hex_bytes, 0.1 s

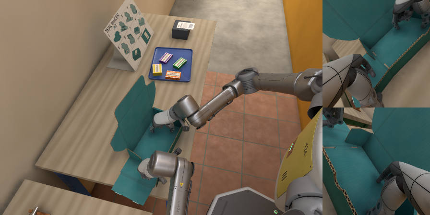R -26 939 599, -1 99 11, -100 -1 2, 50, tips 11 4 134, 15 94 135, 7 47 80, -11 44 71. L -50 915 361, 21 97 -15, 78 -26 -57, 28, tips 15 -20 122, 17 -81 124, 6 -47 80, -11 -43 71. Base. Camera 957, -2 78 62, 100 3 0

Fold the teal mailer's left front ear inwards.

80080080080080080087080780F80480880E7FD8008008008008008007E17507D8800800800BA7800800800800800800800800800800800800800800800
